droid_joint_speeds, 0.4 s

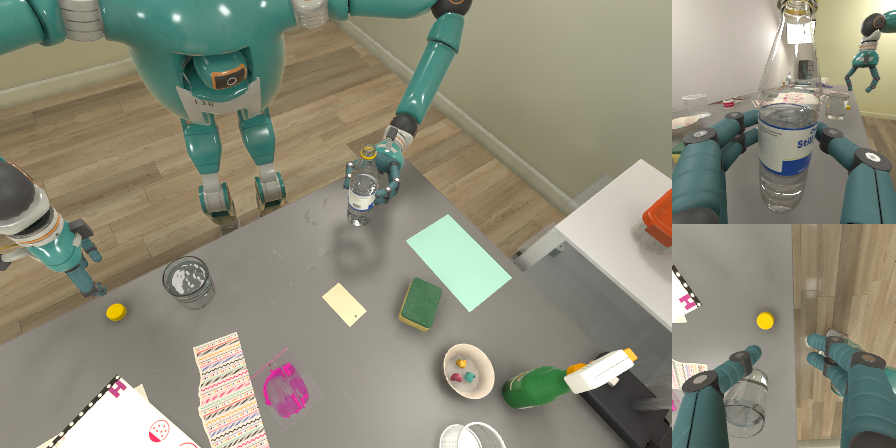R joints 111 74 -83 92 99 -84 -155, 559 -279 106, 0 -1 -100, -96 -29 1, 50, tips 0 -34 146, 12 33 147, -12 34 147. L joints 79 97 -99 118 -104 -48 -96, 511 249 124, 71 -71 2, -71 -71 -6, 53, tips 0 39 145, 12 -31 146, -12 -32 146. Torso joints 382. Camera 910 -1 690, -49 24 -84, 31 95 9

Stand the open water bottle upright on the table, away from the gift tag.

[0.00, 0.00, 0.00, 0.00, 0.00, 0.00, 0.00, 0.60, 0.000, 0.000, 0.000, 0.000, 0.000, 0.000, 0.000, 0.000, 0.000, -0.20, 0.10, -0.09, -0.13, -0.24, -0.27, 0.29, 0.70, 0.000, 0.000, 0.000, 0.000, 0.000, 0.000, 0.000, 0.000, 0.000, 0.000]
